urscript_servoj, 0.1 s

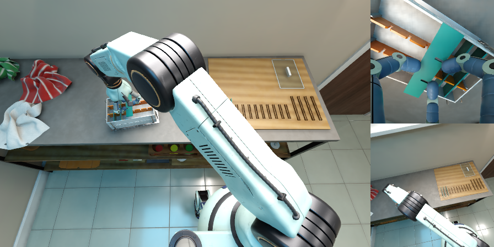R joints -46 55 67 -5 55 -51, 433 462 99, 0 -1 -100, -17 99 -1, 33, tips 0 -26 133, 21 11 132, -20 12 132. Torso joints 308. Base. Camera 31 210 739, 43 -1 -90, -1 -100 0
servoj([-0.8057, 0.9601, 1.1608, -0.0862, 0.9636, -0.8872])
rq_move(196)
set_thumb([0.000, -0.026, 0.133])
set_index([0.021, 0.011, 0.132])
set_middle([-0.020, 0.012, 0.132])
set_torso([0.308])
set_base([0.000, 0.000, 0.0000])

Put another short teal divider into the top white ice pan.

servoj([-0.8040, 0.9625, 1.1699, -0.0847, 0.9472, -0.8886])
rq_move(223)
set_thumb([0.000, -0.023, 0.132])
set_index([0.017, 0.009, 0.130])
set_middle([-0.018, 0.010, 0.131])
